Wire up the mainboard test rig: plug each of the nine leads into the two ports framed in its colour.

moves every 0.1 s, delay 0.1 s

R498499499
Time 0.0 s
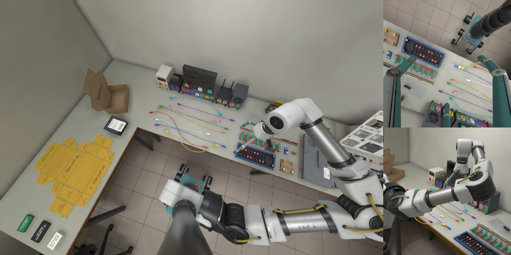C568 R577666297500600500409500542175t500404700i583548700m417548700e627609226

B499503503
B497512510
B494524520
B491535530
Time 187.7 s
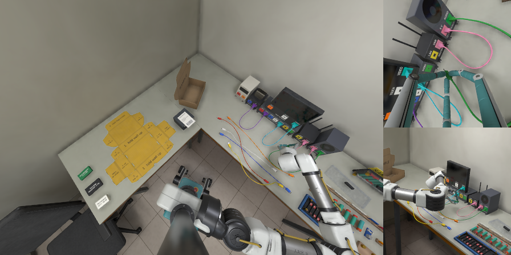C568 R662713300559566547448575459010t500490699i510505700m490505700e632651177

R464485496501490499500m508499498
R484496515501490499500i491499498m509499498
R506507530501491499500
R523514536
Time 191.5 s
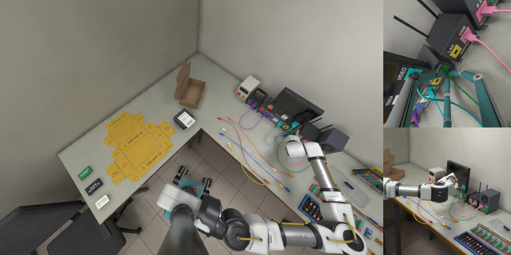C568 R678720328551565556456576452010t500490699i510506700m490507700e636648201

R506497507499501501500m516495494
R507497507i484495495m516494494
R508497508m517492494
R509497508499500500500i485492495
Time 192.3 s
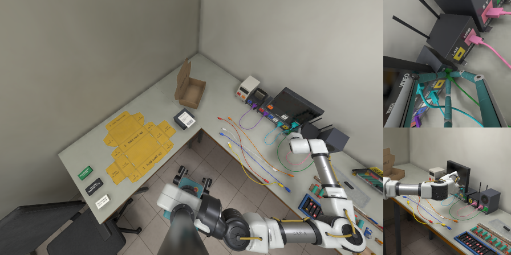C567 R681719330549568554454573450011t500491699i509509699m490510700e637647205

Ri485488495m518486493
Rt500498501i484487495m518485493
Rm518484493
Rt500493501i489488495m514486493
R504499504t500487501i493491495m510488494
R502499503t500486501i495491495m509489494
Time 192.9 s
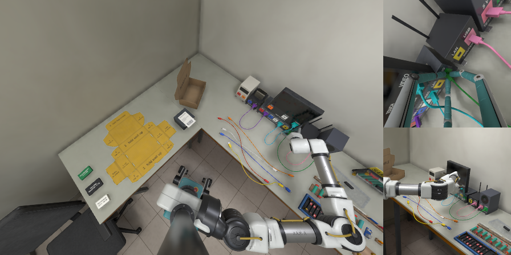C567 R681720330549568554454573450011t500489698i510507698m490508699e637648205

R500498501t500485502i496493496m507490495
R499497500t500485503i497494498m506491497
R498496500t500485503i498496499m505493497
R497495499t500485503i499498500m504495498
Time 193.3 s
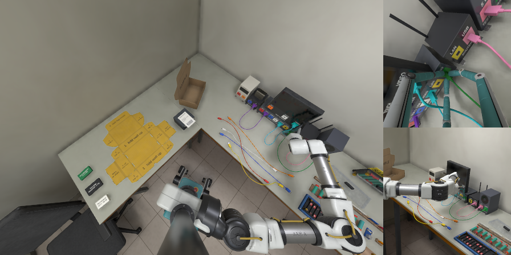C568 R680720329549568554454573450013t500484698i511504697m489504697e636648203

R496491495t500486504i499499501m503497499
R495487489t500487504i500501501m502498500
R496483481i501502501m501500500
R498481474i503504501m501501500
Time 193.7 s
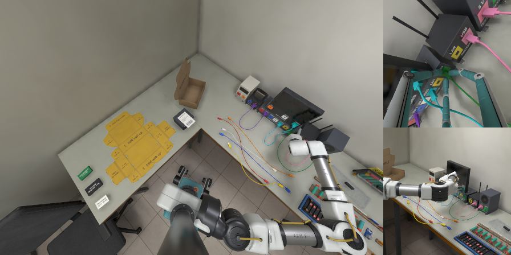C568 R678717326550567555454574451020t500473701i511504698m490503697e636648199

R502481468t500499500i504505501m496505501
R505480463t500508498i504504501m494506502
R506479456499502502500t500510498
R504479452499506504500m497502501
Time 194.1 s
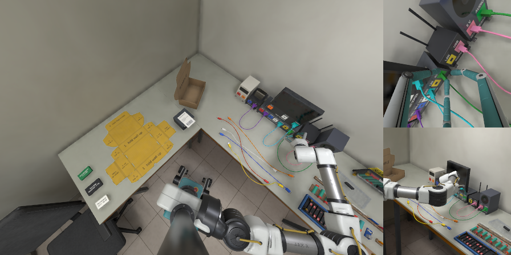C568 R680711315550568554454574451026t500478700i516509699m485509699e634649187

R500479452498511507500
R496481455497516509500t500501500
R491483459496519511500
R489486463495521511500
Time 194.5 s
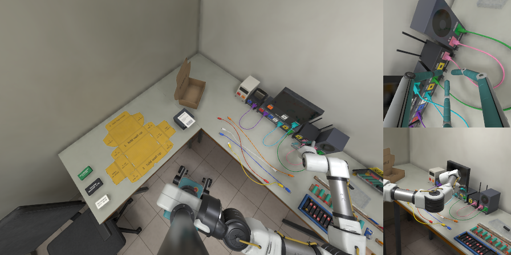C568 R679706299551573545440568457025t500481700i516509699m484509699e632650178

R488488466495523510500
R487491469495523510500
R487492471495524508500
R487494472495524507500
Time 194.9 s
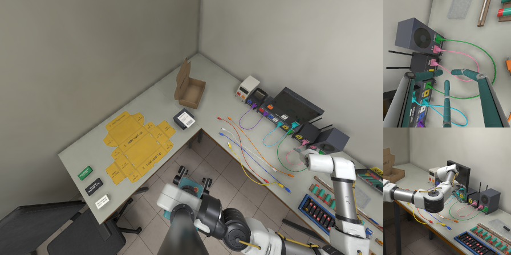C568 R676704287551581528424558472025t500481700i516509700m484509699e632649178

R487496473496524506500
R486498474496524505500
R486501475496524504500
R486502475495525502500
